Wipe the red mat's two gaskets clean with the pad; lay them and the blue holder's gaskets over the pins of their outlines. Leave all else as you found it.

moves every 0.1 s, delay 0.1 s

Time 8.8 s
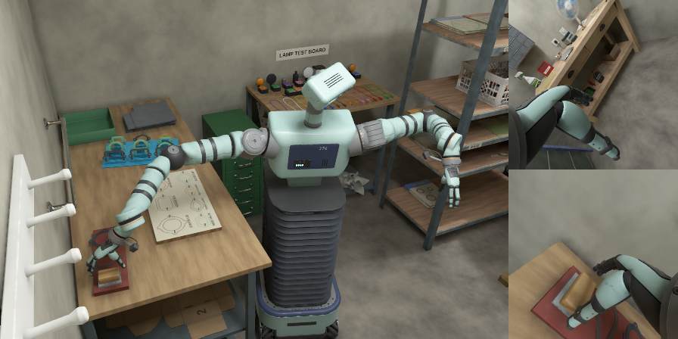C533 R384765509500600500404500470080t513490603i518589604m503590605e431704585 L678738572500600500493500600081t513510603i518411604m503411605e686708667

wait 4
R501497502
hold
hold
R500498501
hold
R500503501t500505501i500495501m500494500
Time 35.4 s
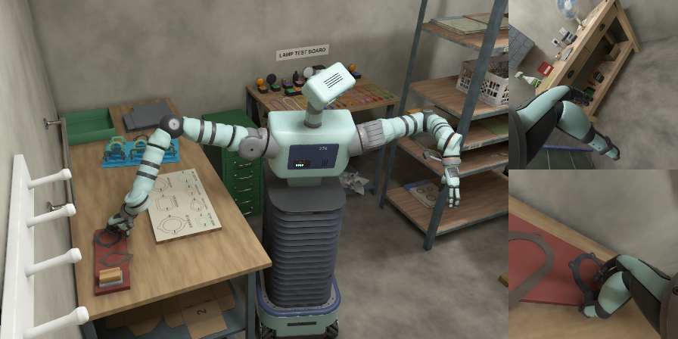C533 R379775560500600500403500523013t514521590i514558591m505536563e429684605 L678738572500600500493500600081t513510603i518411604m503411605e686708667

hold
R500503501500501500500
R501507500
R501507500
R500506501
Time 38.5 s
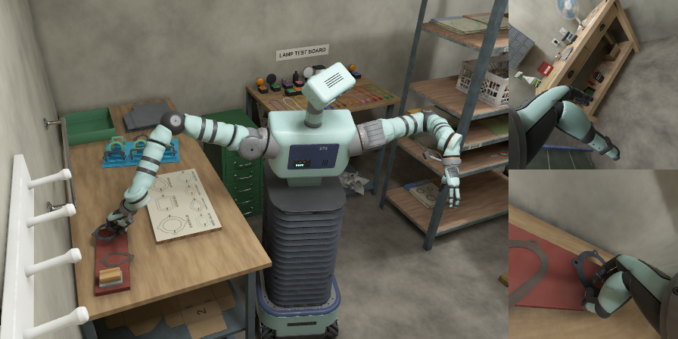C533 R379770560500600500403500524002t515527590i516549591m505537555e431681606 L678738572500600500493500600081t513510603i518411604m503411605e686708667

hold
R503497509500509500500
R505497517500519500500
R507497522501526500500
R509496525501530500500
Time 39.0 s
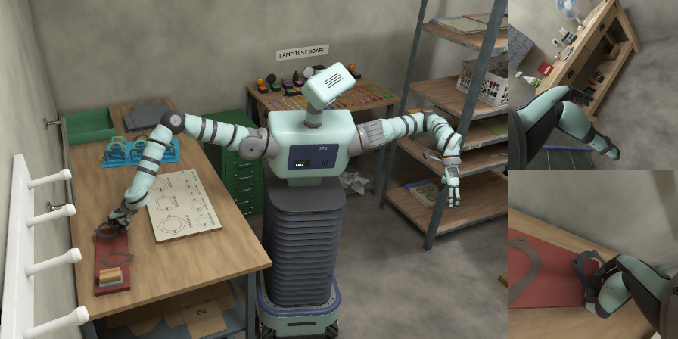C533 R380770563500600500407500537002t515527590i516549591m505537555e431680606 L678738572500600500493500600081t513510603i518411604m503411605e686708667

R511496525501532500500
R513497525501533501500
R514497523501533501500
R515497521501533500500
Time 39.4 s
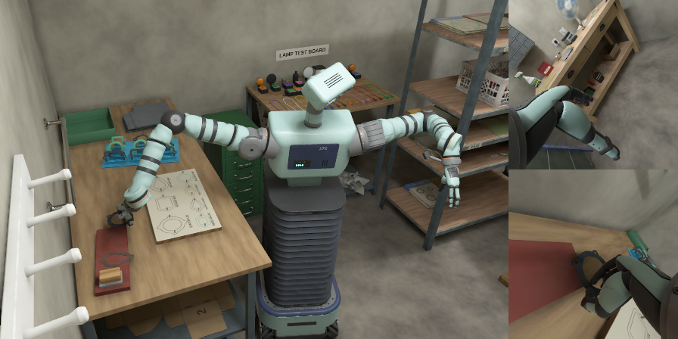C533 R386769575499600501439499579002t515527590i516549591m505537555e431680606 L678738572500600500493500600081t513510603i518411604m503411605e686708667

R517497519500533500500
R518496518500534500500
R519496516501534500500
R519497513501533500500
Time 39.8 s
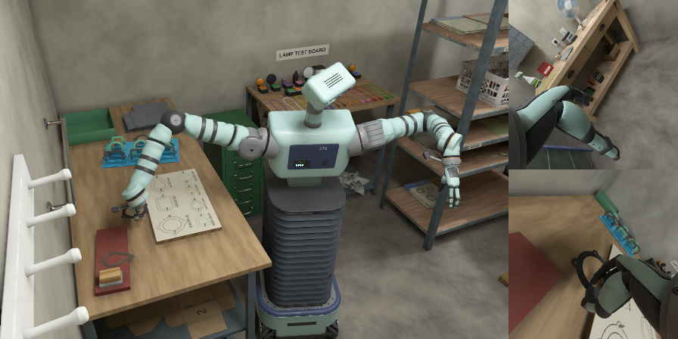C533 R394768582499600501485499599002t515527590i516549591m505537555e431680606 L678738572500600500493500600081t513510603i518411604m503411605e686708667

R519497510501533499500
R519496508500533499500
R518497506500533500500
R517497504501533500500
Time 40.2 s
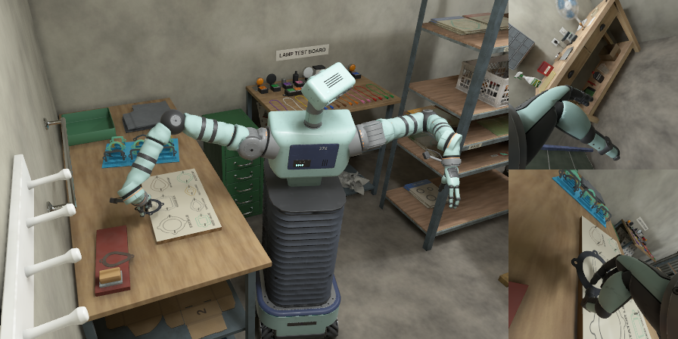C533 R402768586500600502535498594002t515528590i516549591m505537555e431679606 L678738572500600500493500600081t513510603i518411604m503411605e686708667

R516497502501533500500
R515497500500533500500
R514497498500533500500
R512497496500533500500
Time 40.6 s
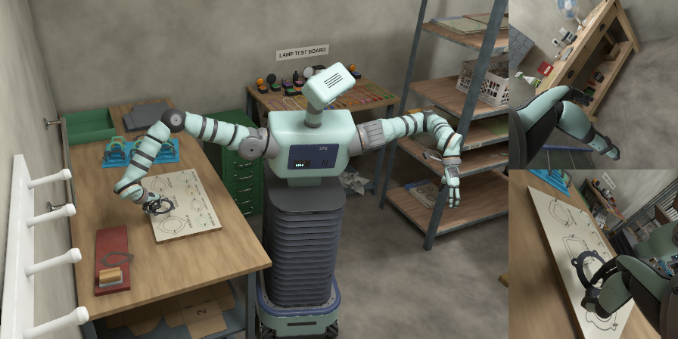C533 R409767586501600502576498565002t515528590i516549591m505537555e432678607 L678738572500600500493500600081t513510603i518411604m503411605e686708667

R510498495500532500500e500497506
R508499495500532500500
R506500494500532500500
R504501494500530500500
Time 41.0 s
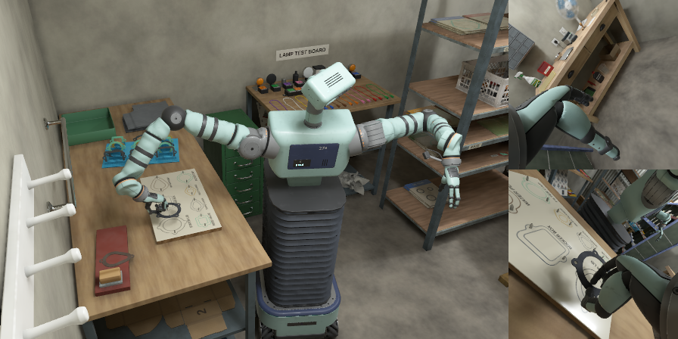C533 R413767583502600502598498520002t515528590i516549591m505537555e432676609 L678738572500600500493500600081t513510603i518411604m503411605e686707667

R504504496500525500500
R504508498499519500500
R504510500499511500500
R504511502
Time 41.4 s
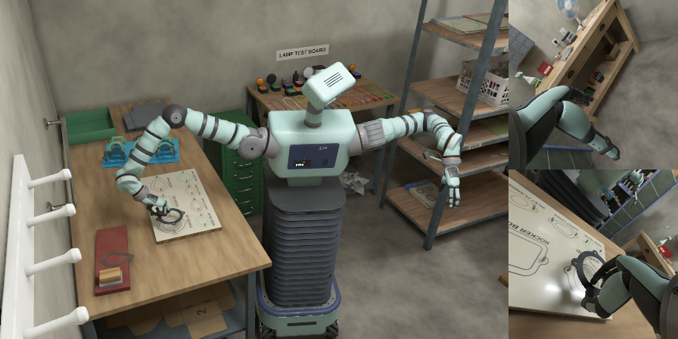C533 R415770581502600502599498486002t515528590i516549591m505537555e432676609 L678738572500600500493500600081t513510603i518411604m503411605e686707667

R502507503
hold
hold
hold
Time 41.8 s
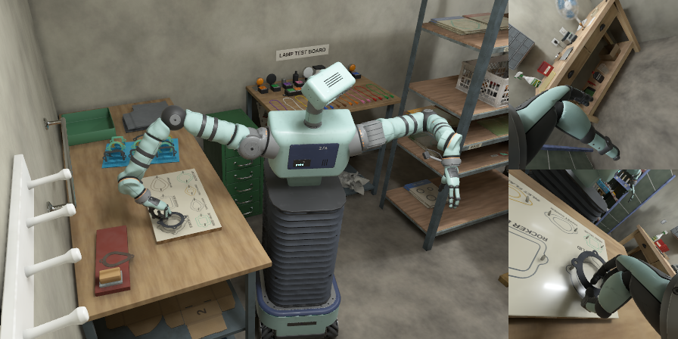C533 R415773581502600502599498485002t515528590i516549591m505537555e431677609 L678738572500600500493500600081t513510603i518411604m503411605e686707667

R500502499
R500505498501500500500
R500507498
R500507500
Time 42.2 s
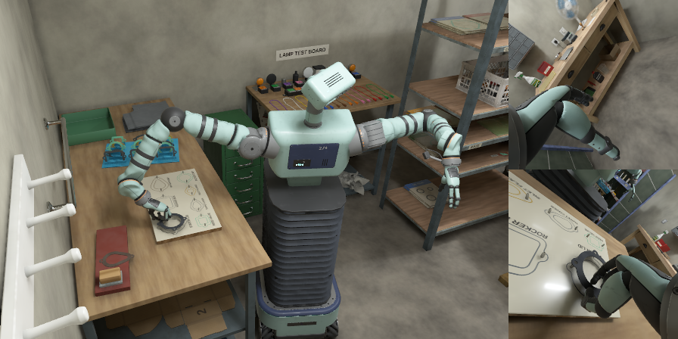C533 R415775580502600503599498485002t515528590i516549591m505537555e430679609 L678738572500600500493500600081t513510603i518411604m503411605e686707667

R500506501
R500505501
hold
hold
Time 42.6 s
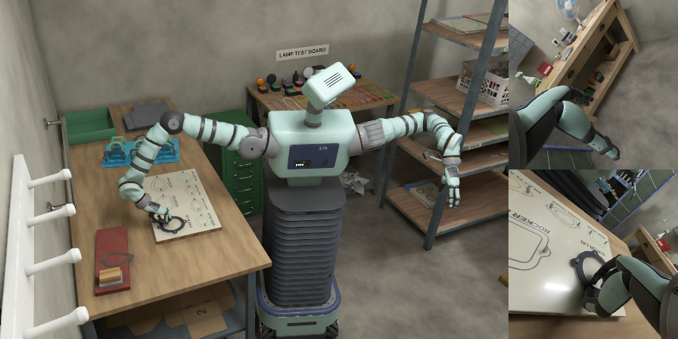C533 R415778580503600503599498485002t515528590i516549591m505537555e430681608 L678738572500600500493500600081t513510603i518411604m503411605e686707667

hold
Rt500502499i500498499
Rt500500499i500499500
Rt500499500i500501500
Rt500498500i500502500
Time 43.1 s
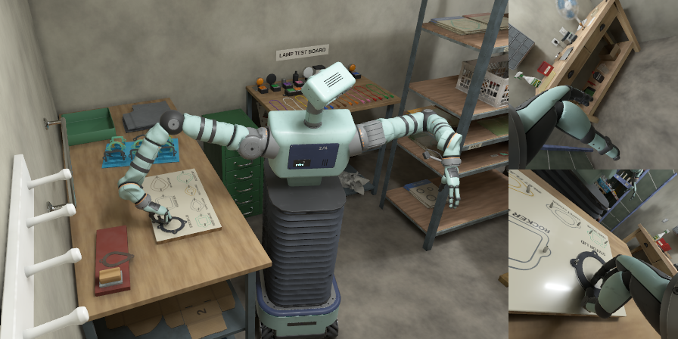C533 R415778580502600502599498485003t514527590i516549592m505537555e430681608 L678738572500600500493500600081t513510603i518411604m503411605e686707667

Rt500497500i500503500
Rt500493500i499508500m500500503
Rt500495500m500500505
Rm500500505
